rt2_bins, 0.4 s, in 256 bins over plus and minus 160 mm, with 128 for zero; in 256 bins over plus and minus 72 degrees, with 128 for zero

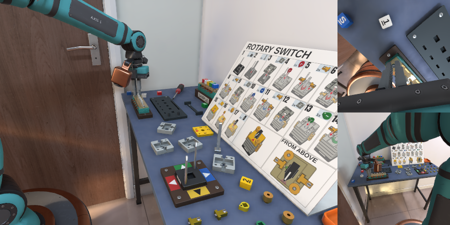R 510 369 832, 1 0 -100, 94 -35 1, 7. Camera 488 -516 1119, 17 90 -40, 98 -19 0

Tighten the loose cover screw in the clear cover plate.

0 128 128 128 128 128 111 203
